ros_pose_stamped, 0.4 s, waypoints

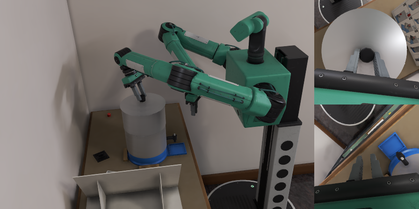R 335 -60 211, 0 0 -100, 54 84 0, 18. L 602 -2 368, -30 23 -93, 60 80 0, 31. Base. Camera 596 1415 1150, -4 -86 -51, -99 8 -6
right_pose: {position: {x: 0.3354, y: -0.0601, z: 0.2113}, orientation: {x: 0.281, y: 0.960, z: 0.000, w: 0.000}}
right_gripper: {position: 0.0176}
left_pose: {position: {x: 0.6023, y: -0.0018, z: 0.3685}, orientation: {x: -0.313, y: -0.930, z: -0.061, w: 0.183}}
left_gripper: {position: 0.0305}
base: {forward: 0.0000, left: 0.0000, turn_left: 0.000}

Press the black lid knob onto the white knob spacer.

right_pose: {position: {x: 0.3354, y: -0.0606, z: 0.2113}, orientation: {x: 0.281, y: 0.960, z: 0.000, w: 0.000}}
left_pose: {position: {x: 0.5992, y: -0.0036, z: 0.3637}, orientation: {x: -0.715, y: -0.673, z: -0.132, w: 0.136}}
left_gripper: {position: 0.0000}
